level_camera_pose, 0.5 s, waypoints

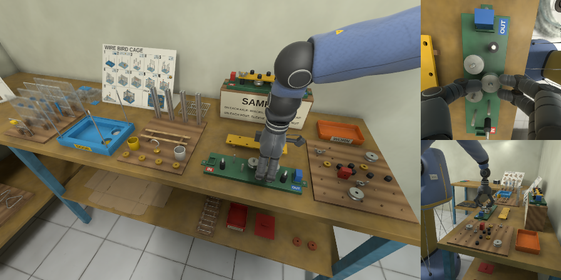R 177 500 409, -1 100 0, -27 0 -96, 29, tips 0 -28 159, 15 23 160, -15 23 160. Camera 544, 0 67 74, 100 0 0
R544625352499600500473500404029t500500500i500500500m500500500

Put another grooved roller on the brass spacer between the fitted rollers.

R544628352499600500473500404014t500512493i500491496m500489495
